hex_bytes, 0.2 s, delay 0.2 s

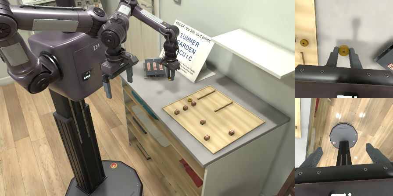R -129 578 812, 0 100 0, -59 0 -81, 110. L 102 895 1340, 0 100 0, -59 0 81, 26. Base. Camera 1004, -3 62 79, 100 4 0

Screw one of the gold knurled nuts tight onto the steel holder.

800800800800800800000718AD184F8087EC616DBF800800800
